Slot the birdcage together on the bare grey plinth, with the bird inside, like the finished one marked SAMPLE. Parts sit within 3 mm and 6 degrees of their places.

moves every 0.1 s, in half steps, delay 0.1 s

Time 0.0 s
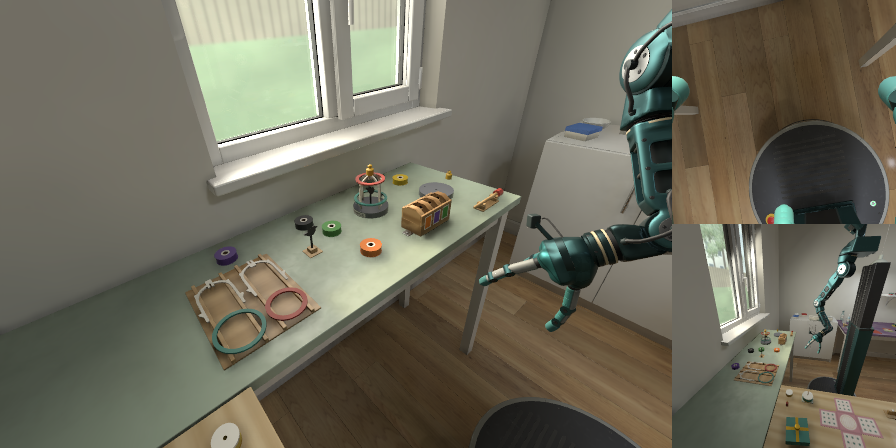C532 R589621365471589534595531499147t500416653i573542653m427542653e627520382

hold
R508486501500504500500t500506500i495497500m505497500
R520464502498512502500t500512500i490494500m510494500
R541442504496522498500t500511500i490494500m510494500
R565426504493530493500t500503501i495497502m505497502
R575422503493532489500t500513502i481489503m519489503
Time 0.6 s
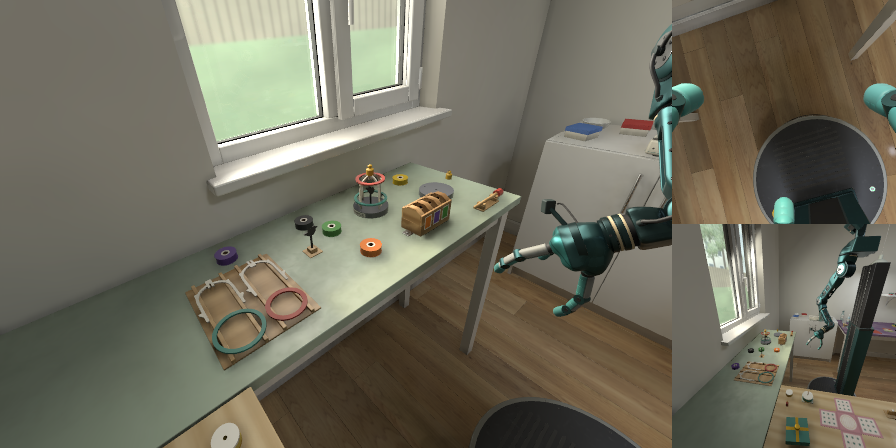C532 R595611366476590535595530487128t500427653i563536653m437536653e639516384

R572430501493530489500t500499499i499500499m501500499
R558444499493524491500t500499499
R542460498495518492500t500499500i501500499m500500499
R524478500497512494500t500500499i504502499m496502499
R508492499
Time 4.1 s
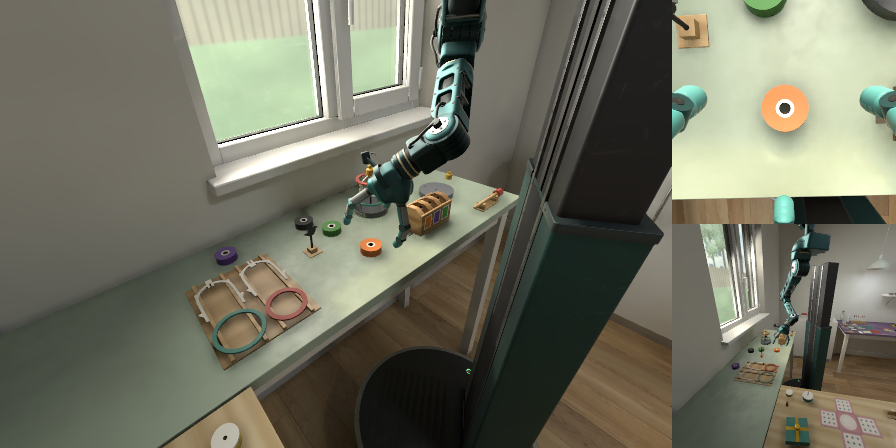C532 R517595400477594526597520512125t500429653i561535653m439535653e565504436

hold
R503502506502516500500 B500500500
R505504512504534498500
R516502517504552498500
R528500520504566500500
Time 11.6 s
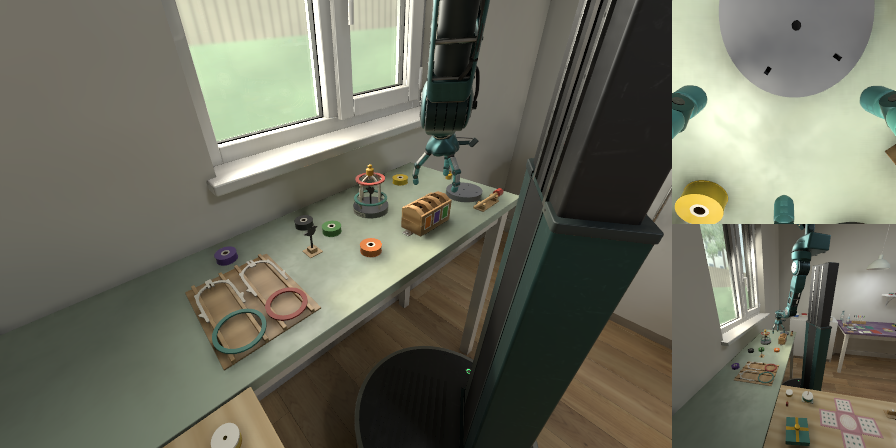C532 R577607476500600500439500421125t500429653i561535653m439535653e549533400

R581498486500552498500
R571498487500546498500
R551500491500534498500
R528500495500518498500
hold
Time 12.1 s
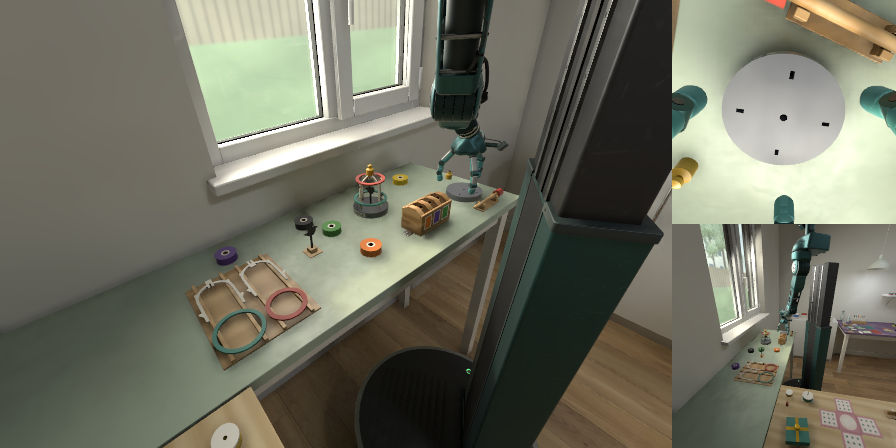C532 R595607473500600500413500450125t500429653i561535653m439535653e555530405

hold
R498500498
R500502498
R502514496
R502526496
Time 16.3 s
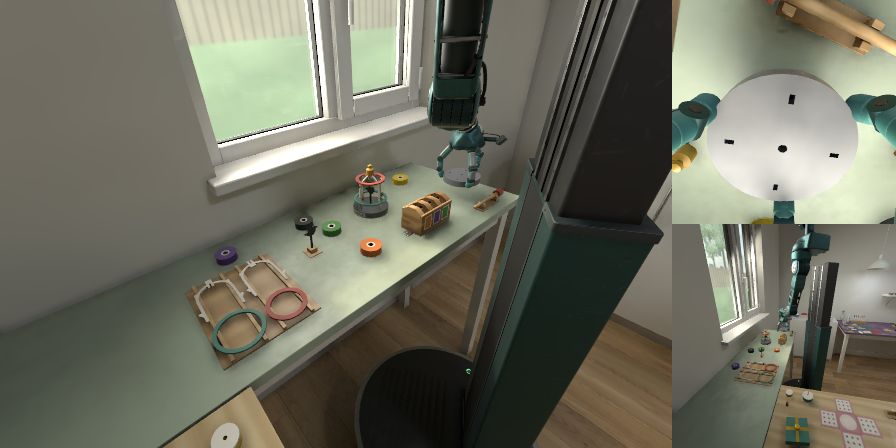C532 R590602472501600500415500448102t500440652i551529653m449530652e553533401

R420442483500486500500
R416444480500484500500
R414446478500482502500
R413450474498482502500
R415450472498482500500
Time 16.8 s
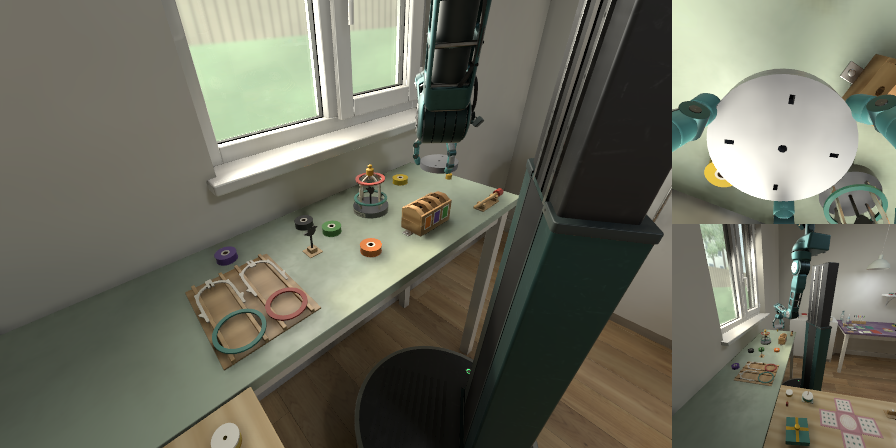C532 R569587467500600501423501436102t500440652i551529653m449530652e545536391

R415450470498480500500
R414452466500480502500
R414454464500480502500
R416456460498478502500
R416462458498476502500
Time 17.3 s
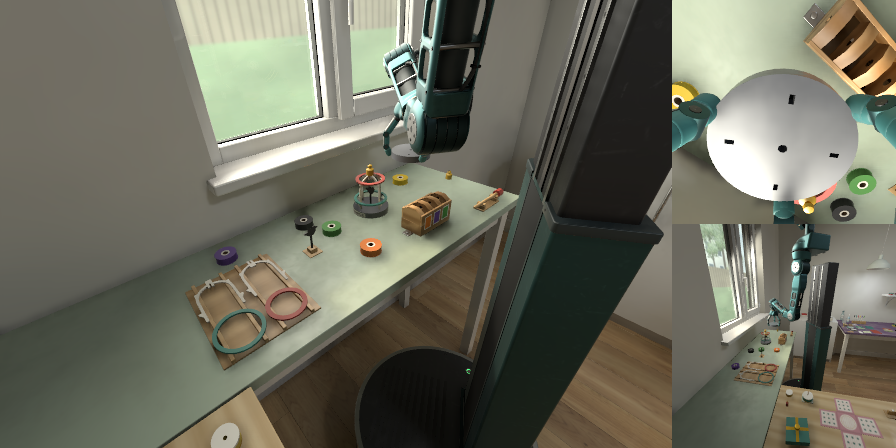C532 R545574459500600501436501423102t500440652i551529653m449530652e541538382

R414468456498476502500
R413474452498474500500
R413478450500472500500
R413482448500472502500
R415486446498470502500
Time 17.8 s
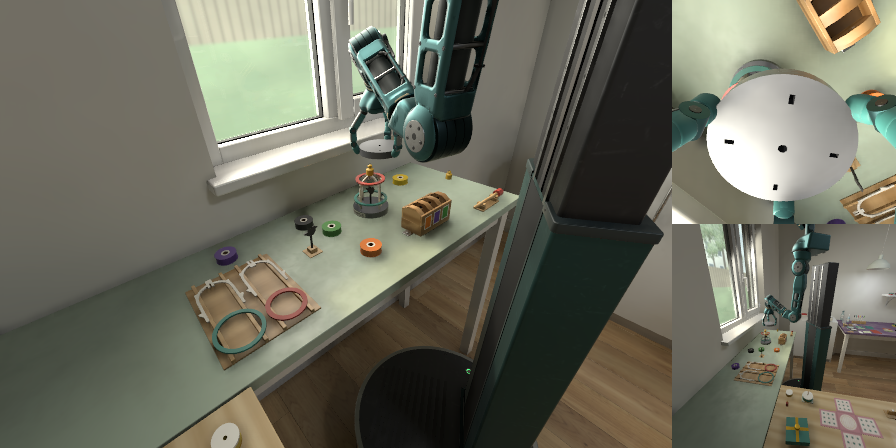C532 R521566446501600501456501410102t500440652i551529653m449530652e539538377

R414488444498468500500
R414488444500468502500
R412488444500466502500
R412490444498466502500
R414492444498466502500
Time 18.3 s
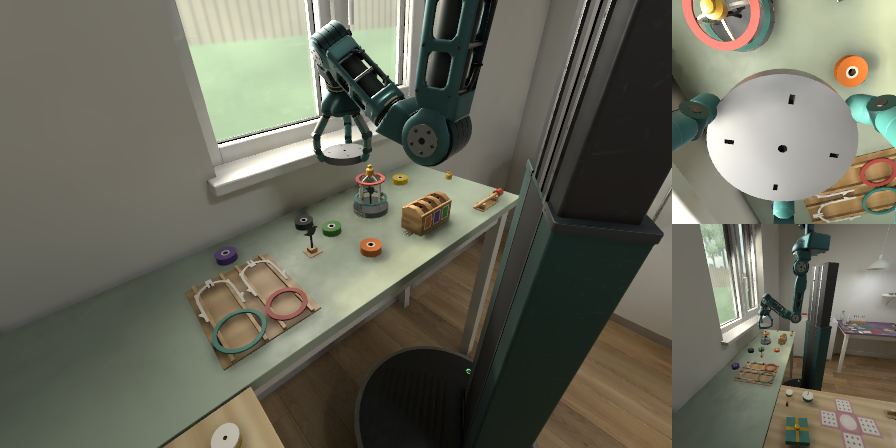C532 R498562431500600501485501401102t500440652i551529653m449530652e538538375

R414492442498466502500
R414490440498468500500
R416490437500468500500
R418490437500470502500
R420490435498472500500
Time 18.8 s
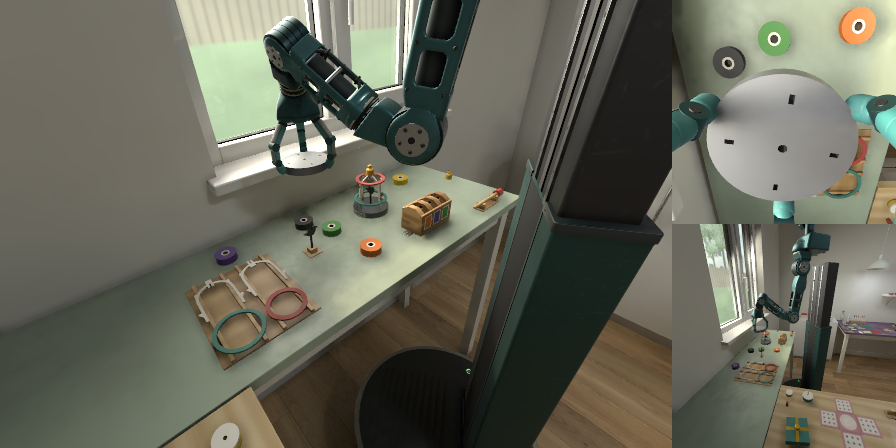C532 R475560414500600501516501401102t500440652i551529653m449530652e530538376

R420490435498476500500
R420490435498478500500
R420490435498478500500
R422490433500480502500
R425490431500482502500
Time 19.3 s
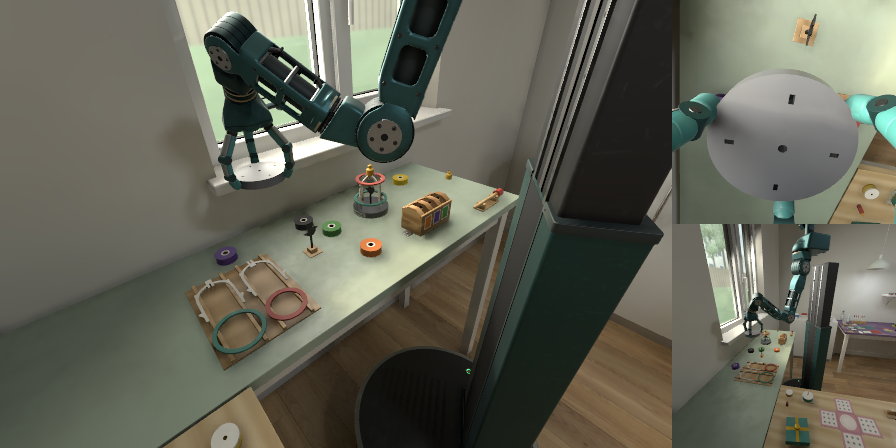C532 R453558397501600500539500408102t500440652i551529653m449530652e515534374

R427490428498482502500
R427490428498484502500
R429492426500484502500
R433490426500486500500
R435490424498486500500
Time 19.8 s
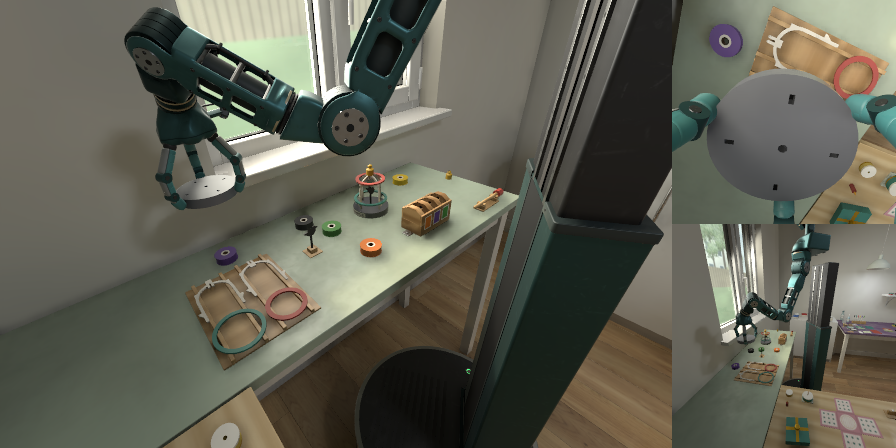C532 R432557377500600501554500416102t500440652i551529653m449530652e501528368

R437488421498488502500
R438488419500488502500
R440486419500488502500
R444486419500490502500
R451486422500492502500
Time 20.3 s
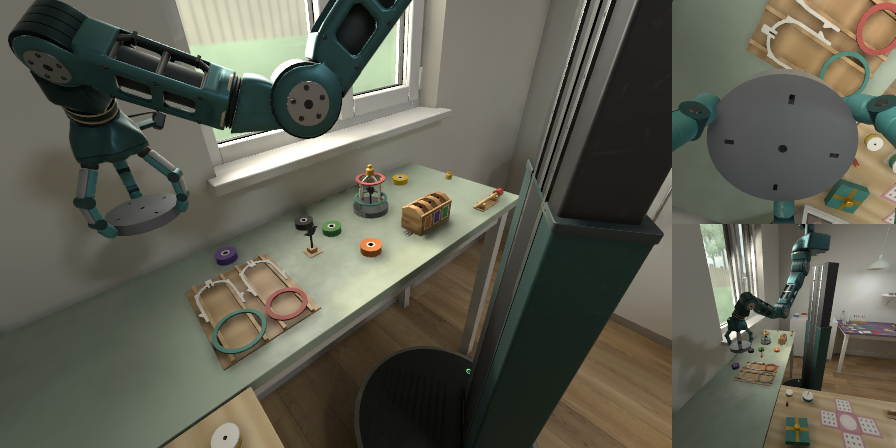C532 R414555355501600501563500423102t500440652i551529653m449530652e486517357

R457486428500492500500
R464488437500492500500
R471488448500492502500
R478488460498494502500
R485490469498494502500
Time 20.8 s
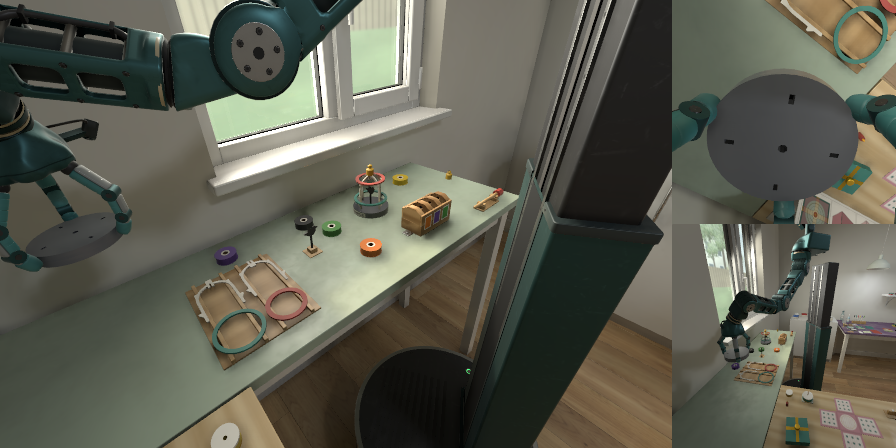C532 R403552337501600502569500428102t500440652i551529653m449530652e476502346

R492494483
hold
hold
hold
hold
hold
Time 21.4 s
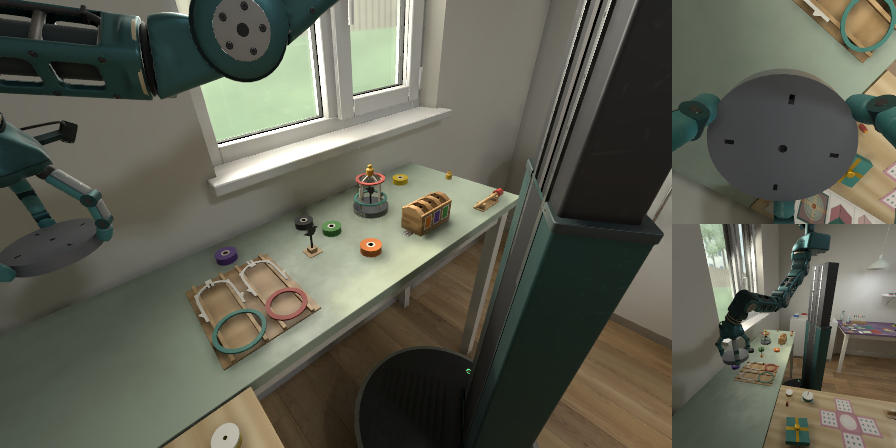C532 R400552332500600501571500430102t500440652i551529653m449530652e474498344

R502494502
hold
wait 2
R500500500i457477488
R500506500e500508500
R500514500e500520500
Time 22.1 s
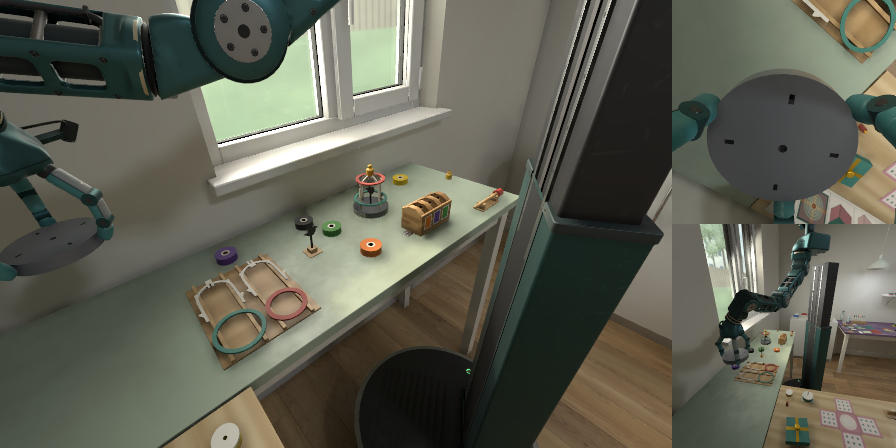C532 R401552332500600501571500430102t500440652i551529653m449530652e474498344

R502524502i457477488e500530500
R502534500i457477488e500536500
R500544500i457477488e500540500
R500550500i457477488e500542500
R500542502i457477488e500542500
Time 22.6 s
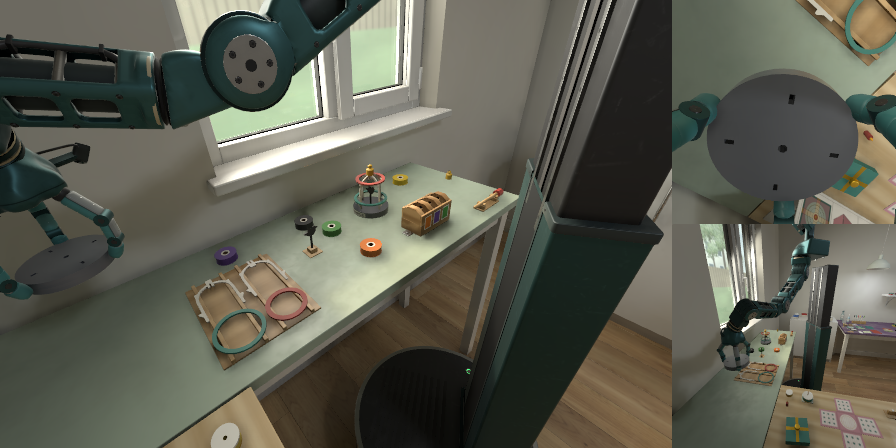C532 R401561332500600501571500430102t500440652i551529653m449530652e474506344

R502540502i457477488e500542500
R502534500i457477488e500540500
R502536500i457477488e500538500
R500534500i457477488e500538500
R500536500i457477488e500540500
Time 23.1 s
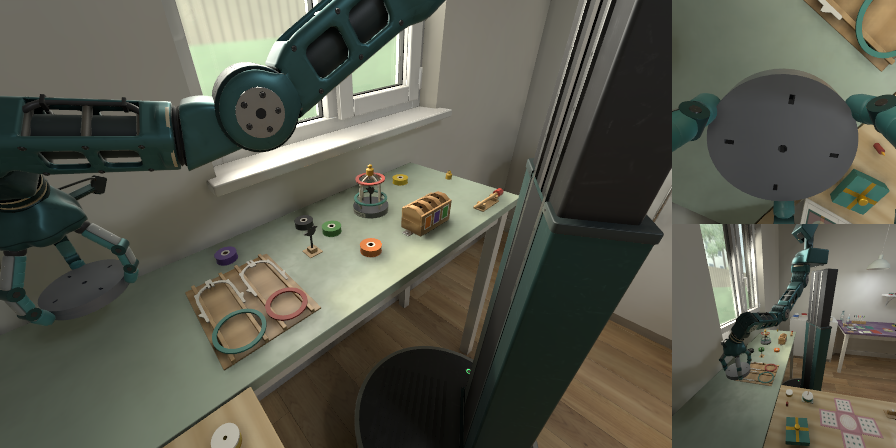C532 R401573332500600501571500430102t500440652i551529653m449530652e474518344

R500538500i457477488e500542500
R502536500i457477488e500542500
R502536500i457477488e500540500
R502536500i457477488e500538500
R500534502i457477488e500538500
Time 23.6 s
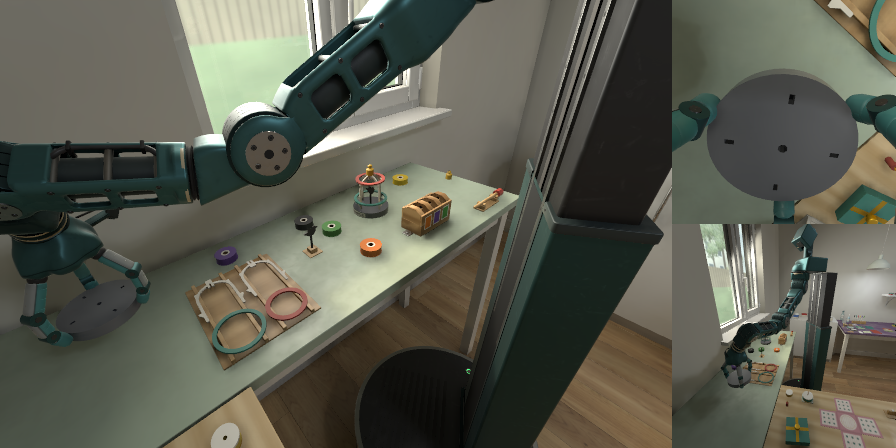C532 R401584332500600501571500430102t500440652i551529653m449530652e474529344

R500534502i457477488e500540500
R500536500i457477488e500540500
R502538500i457477488e500540500
R502536500i457477488e500538500
R500532500i457477488e500536500
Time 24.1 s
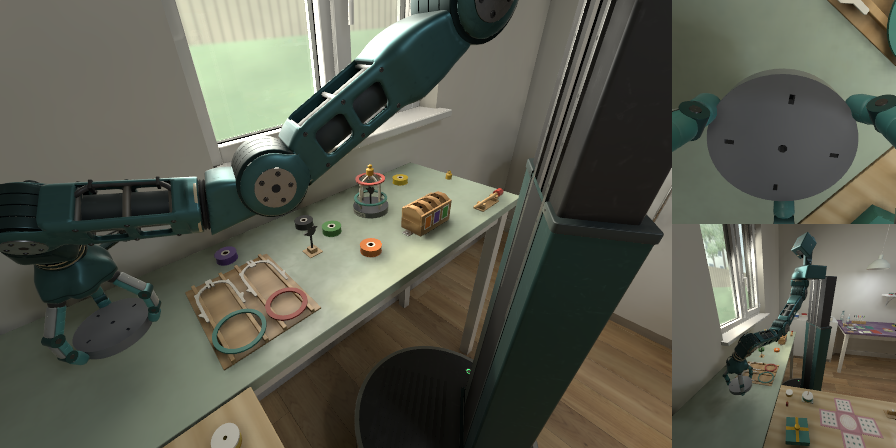C532 R401595332500600501571500430102t500440652i551529653m449530652e474540344

R500534500i457477488e500538500
R500536500i457477488e500540500
R502536500i457477488e500542500
R500528500i457477488e500540500
R500520500i457477488e500534500
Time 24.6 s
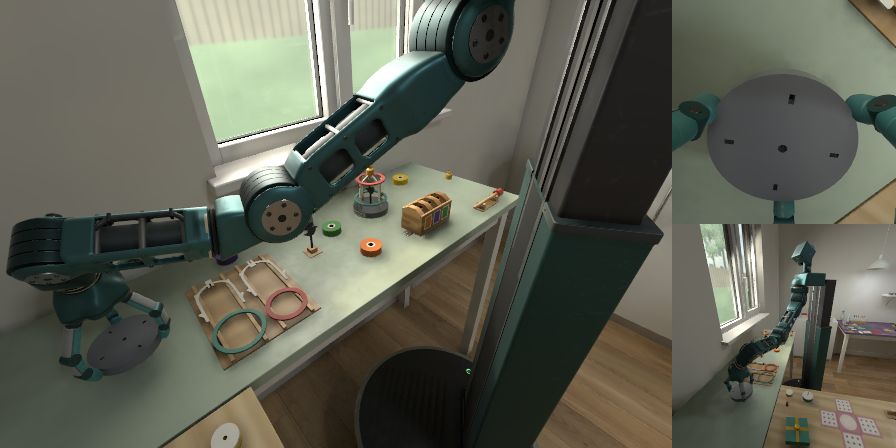C532 R401605332500600501571500430102t500440652i551529653m449530652e474551344

R500510502i457477488
Ri457477488
Ri457477488
R502498500i457477488
Ri457477488
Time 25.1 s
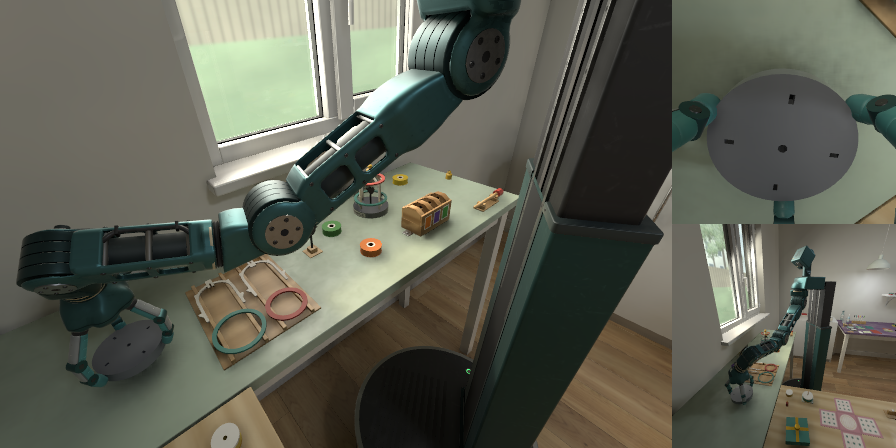C532 R400609333500600501571500430102t500440652i551529653m449530652e474555344

Ri457477488
R500504500i457477488
R500522500i457477488
R500534500i457477488
R500530500i457477488
R500518500i457477488
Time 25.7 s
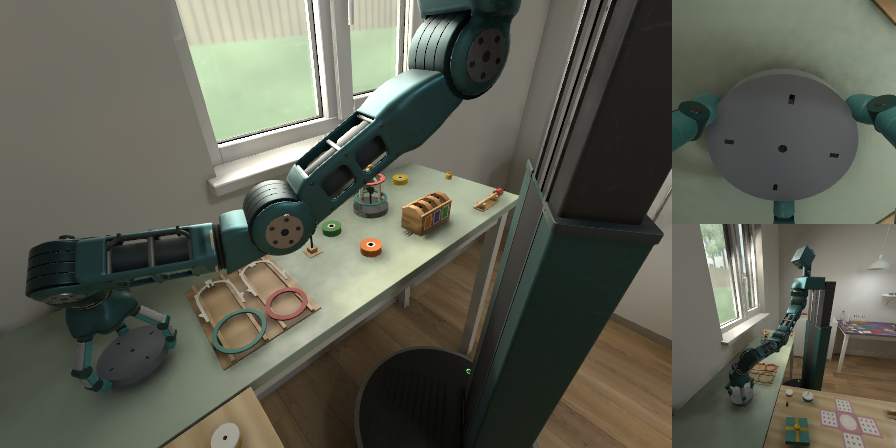C532 R400614332500600501571500430102t500440652i551529653m449530652e474555344

R500506500i457477488
Ri457477488
Ri457477488
Ri457477488
Ri457477488
Ri457477488
R500498500i457477488
Ri457477488
Ri457477488
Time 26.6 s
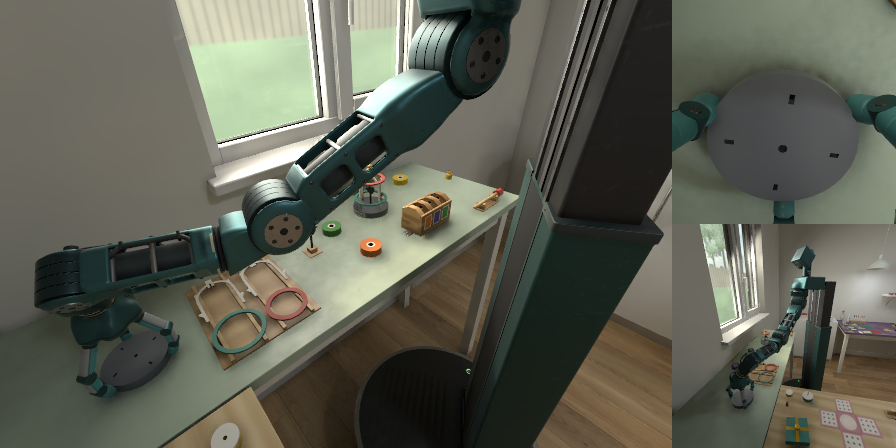C532 R400616332500600501571501430102t500440652i551529652m449530652e474555344

Ri457477488
Ri457477488
R500502500t500529497i462480492m537478492
Rt500512500i484492499m516490499
Rt500499500i500500501m500500501
Rt500499500i501501500m499501500
Rt500498500i501501500m499501500
Rt500498500i501501500m499501500
Rt500496500i503502500m497502500
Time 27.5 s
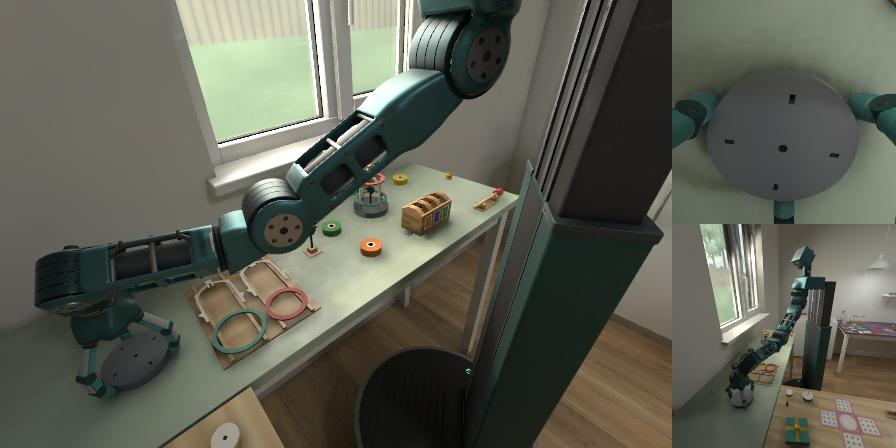C532 R400616332500600501571500430107t500437652i553531653m446531653e474555344

Rt500491500i509505500m491505500
Rm489506500
Rt500495500m489506499
Rt500499500i502501500m493504499
Rm498501500
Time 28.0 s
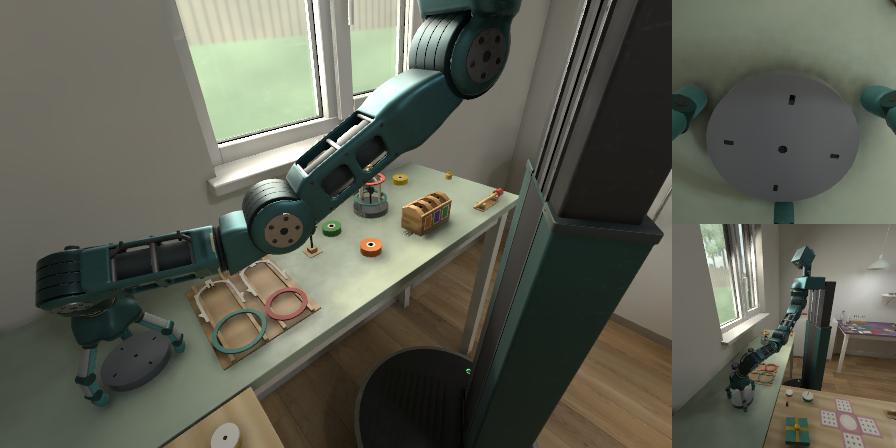C532 R400617332500600501571500430128t500428653i562536653m435537652e474555344

Rm503498500
hold
R500498500m504498500
R500486500
R500472500
R500464500
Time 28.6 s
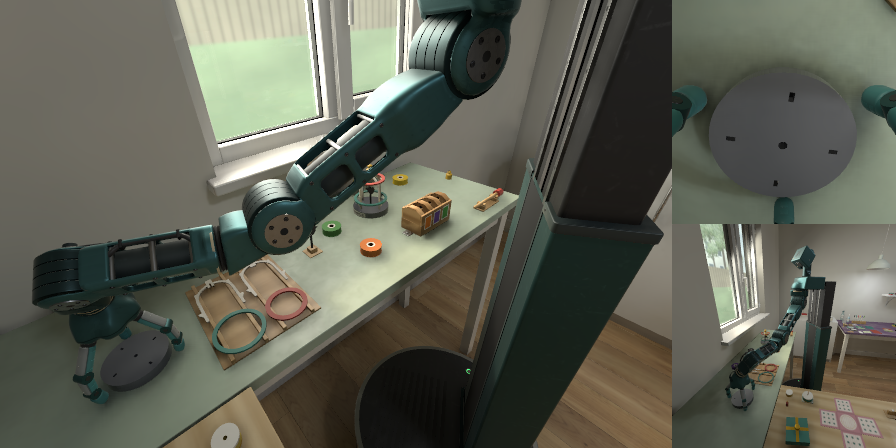C532 R400614332500600501571501430126t500428653i562536653m438536652e474555344

R500460500
R500470500
hold
hold
hold
R500492500
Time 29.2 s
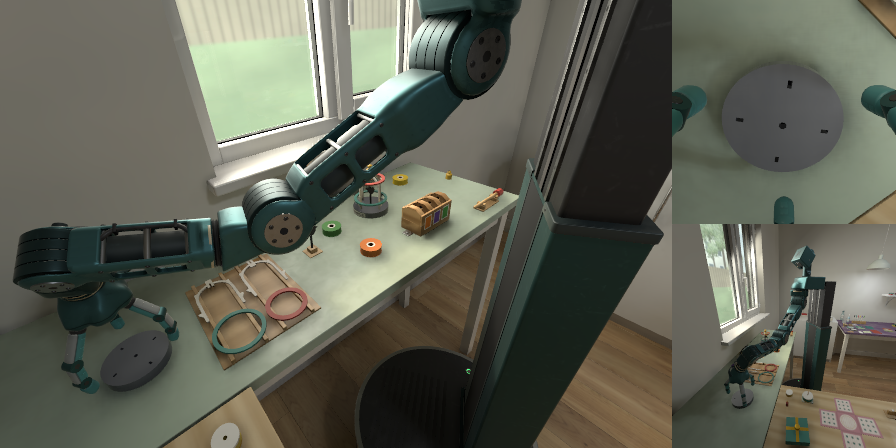C532 R400608332500600501571500430126t500428653i562536653m438536652e474555344

R500478500e498480500
R500462500e498462500
R500450500e498454500
R502450502e500458500
R500456502e500458500
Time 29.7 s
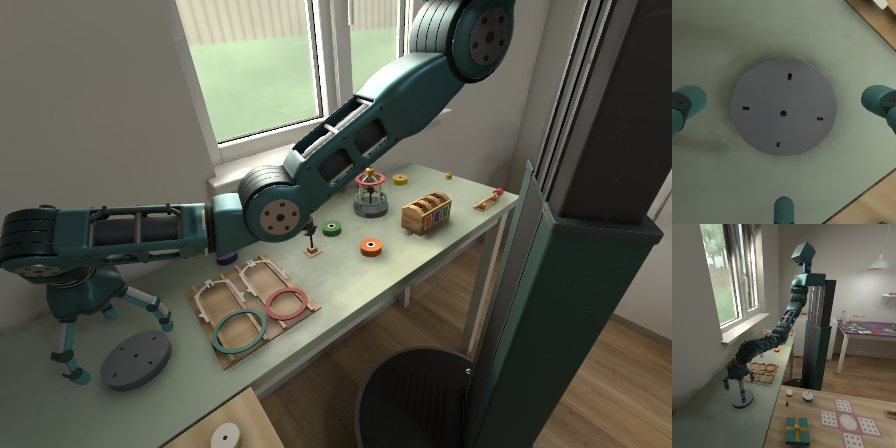C532 R400600332500600501571501430126t500428653i562536653m438536652e474548344

R500462500e500458500
R500468500e500458500
R500482500e500470500
hold
hold
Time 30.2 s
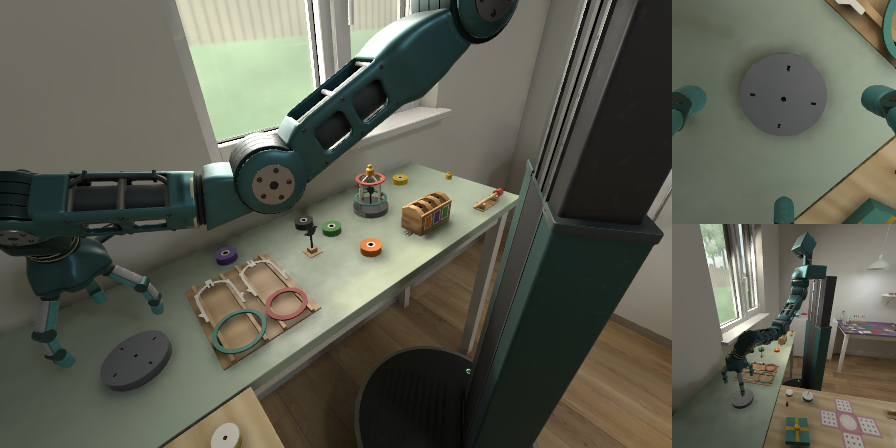C532 R400590332500600501571500430126t500428653i562536653m438536652e474537344

hold
R500498500
Rm502499500
R507490511498502504500t500506500i495497500m506496500
R517480529497504510500t500511500i490494500m511494500
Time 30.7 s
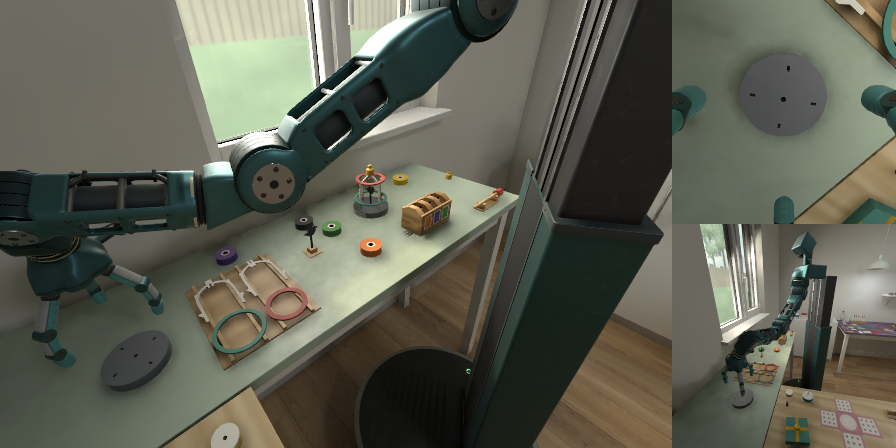C532 R400590332500600501571501430125t500429653i562536653m439535652e474538344

R535480549497504514500t500511500m511494500
R552482561497506516500t500508500i490495500m511494500
R569486570495508516500t500505500i490494500m511494500
R579488577495506514500t500504500i490494500m511494500
R588490580497506514500t500505500i490494500m511494500
